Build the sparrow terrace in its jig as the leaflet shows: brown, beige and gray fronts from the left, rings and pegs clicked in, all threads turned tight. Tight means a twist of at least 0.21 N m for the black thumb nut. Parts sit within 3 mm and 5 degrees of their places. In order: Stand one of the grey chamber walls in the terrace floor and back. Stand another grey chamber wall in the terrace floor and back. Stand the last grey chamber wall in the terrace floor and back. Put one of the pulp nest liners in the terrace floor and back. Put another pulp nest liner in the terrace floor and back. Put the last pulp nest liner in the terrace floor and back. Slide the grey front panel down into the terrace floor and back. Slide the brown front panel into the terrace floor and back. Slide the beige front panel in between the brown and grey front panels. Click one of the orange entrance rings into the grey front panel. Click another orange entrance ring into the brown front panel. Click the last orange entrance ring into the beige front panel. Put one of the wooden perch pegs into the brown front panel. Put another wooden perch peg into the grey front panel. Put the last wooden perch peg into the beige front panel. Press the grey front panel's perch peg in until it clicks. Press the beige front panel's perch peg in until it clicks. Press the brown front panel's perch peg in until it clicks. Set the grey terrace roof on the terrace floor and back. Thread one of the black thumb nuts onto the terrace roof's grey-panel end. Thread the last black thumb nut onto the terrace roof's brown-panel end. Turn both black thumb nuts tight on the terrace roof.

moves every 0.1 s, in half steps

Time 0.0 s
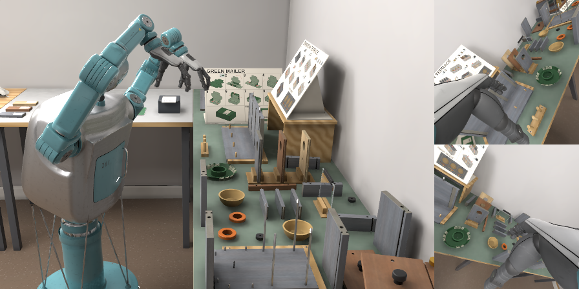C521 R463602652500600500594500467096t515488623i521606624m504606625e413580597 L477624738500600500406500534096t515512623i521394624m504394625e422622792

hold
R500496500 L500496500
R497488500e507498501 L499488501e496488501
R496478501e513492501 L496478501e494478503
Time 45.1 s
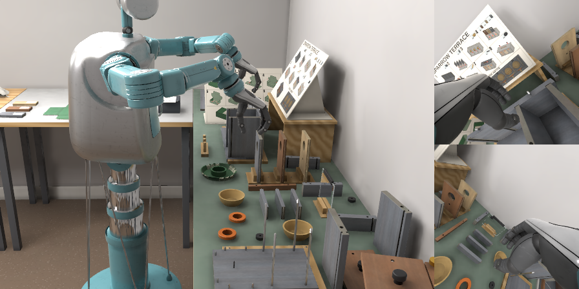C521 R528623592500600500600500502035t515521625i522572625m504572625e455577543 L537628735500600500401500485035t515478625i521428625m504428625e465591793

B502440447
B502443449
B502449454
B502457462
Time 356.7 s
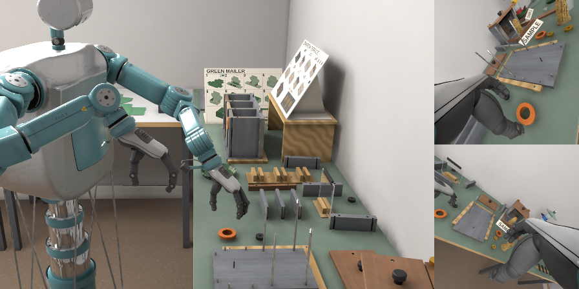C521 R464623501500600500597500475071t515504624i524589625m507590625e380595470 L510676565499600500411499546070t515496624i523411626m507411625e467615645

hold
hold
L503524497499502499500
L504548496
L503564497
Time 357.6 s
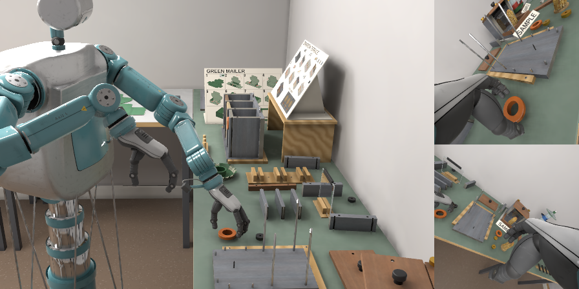C521 R464623501500600500597500475071t515504624i524589625m507590625e380595470 L511693564500600500411500546070t515496624i523411626m507411625e461622640

hold
hold
hold
Lt500494500i500504500m500505500
hold
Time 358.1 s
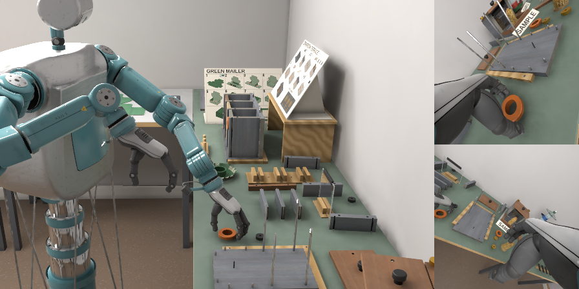C521 R464623501500600500597500475071t515504624i524589625m507590625e380595470 L511694564500600500411500546066t515494624i523413625m507413625e461622639

Lt500494500i500504500m500505500
Lt500495500i500504500m500505500
Lt500495500i500505500m500505500
Lt500496500m500505500
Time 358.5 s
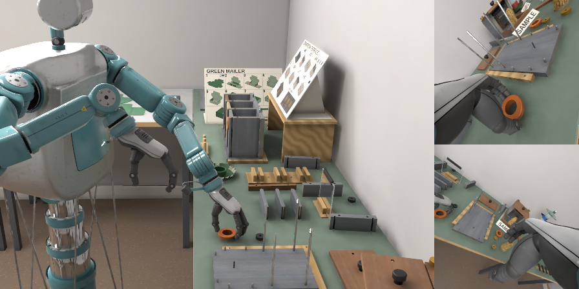C521 R464623501500600500597500475071t515504624i524589625m507590625e380595470 L511694564500600500411500546054t515487624i523418625m507419625e461622639

Lt500496500i500505500m500505500
Lt500496500i500505500m500505500
Lt500501500i500505500m499500500
Lt500494500i500502500m499502500
Lt501482498i500506499m499507498
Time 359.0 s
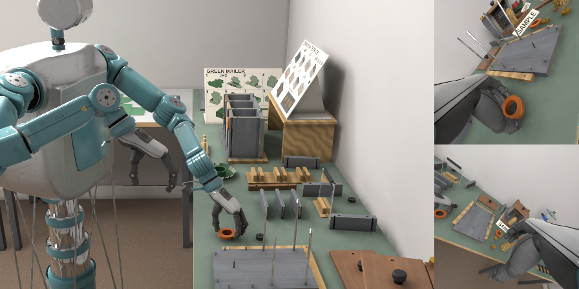C521 R464623501500600500597500475071t515504624i524589625m507590625e380595470 L511694564500600500411500546050t515487624i524421626m506422626e461622639

Lt502471494i499511498m500513496
L500494500t502471494i499514498m500514496
L500480500t502471493i498516497m500515496
L500472500
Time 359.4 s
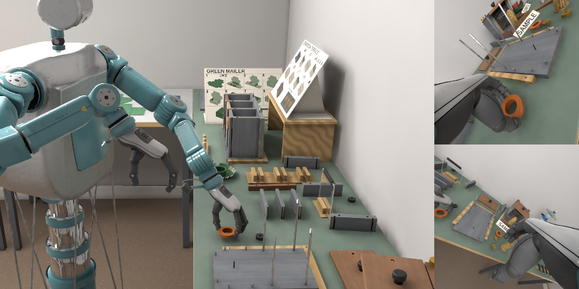C521 R464623501500600500597500475071t515504624i524589625m507590625e380595470 L511691564500600500411500547047t515484624i524422625m506423625e462622640

L500470500
L500478500e510486507
L500488500
hold
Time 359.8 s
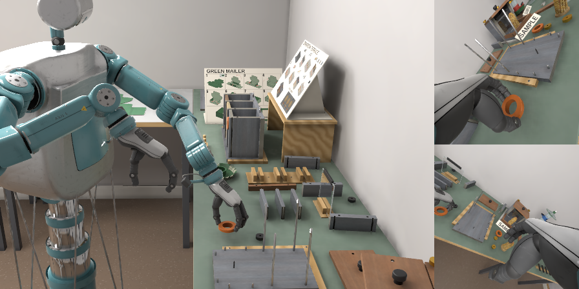C521 R464623501500600500597500475071t515504624i524589625m507590625e380595470 L511687564500600500411500546047t515484624i524422625m506423625e463619642

hold
hold
L500474500
L500448500500498500500
L504428513496492507500
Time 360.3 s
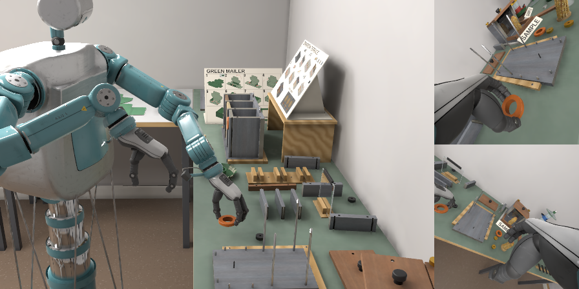C521 R464623501500600500597500475071t515504624i524589625m507590625e380595470 L511680564500600499411500545047t515484624i524422625m506423625e465618643

L506428528491484514500
L511448545486474523500e518480550
L513478555482466530500e511492554
L515492561480462534500
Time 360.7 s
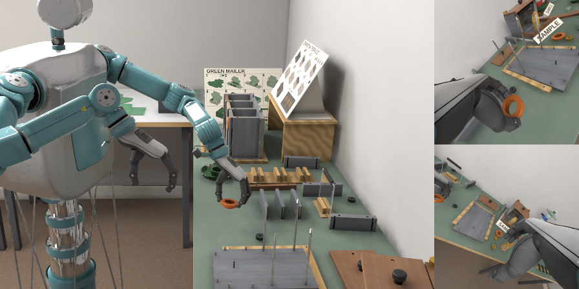C521 R464623501500600500597500475071t515504624i524589625m507590625e380595470 L513671573484598486405488527047t515484624i524422625m506423625e469614653

L514496562480462534500
L514496562479462532500
L513496558482464530500
L510498547484472524500
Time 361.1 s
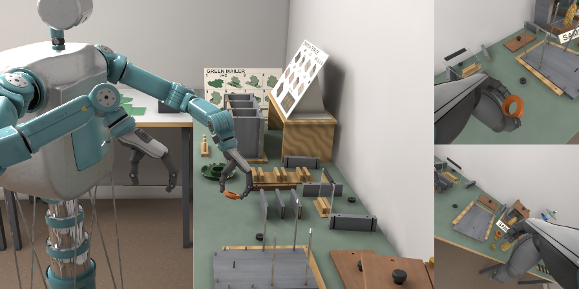C521 R464623501500600500597500475071t515504624i524589625m507590625e380595470 L515670584470590469405470507047t515484624i524422625m506423625e468616664

L507498535489480517500
L504500518494488511500
L501500507499496504500
L500500500
